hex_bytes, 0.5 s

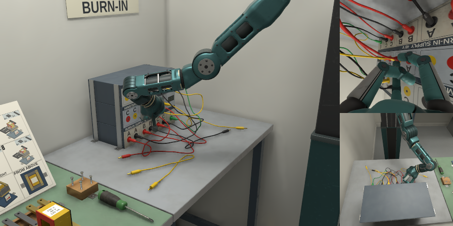R -73 468 1301, -3 59 81, -92 -34 21, 19, tips 0 30 106, 10 6 149, -11 6 150. Base. Camera 1441, 0 34 94, 100 1 0

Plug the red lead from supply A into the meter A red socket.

807836815800800800DEA800800800800800800800800800800800800
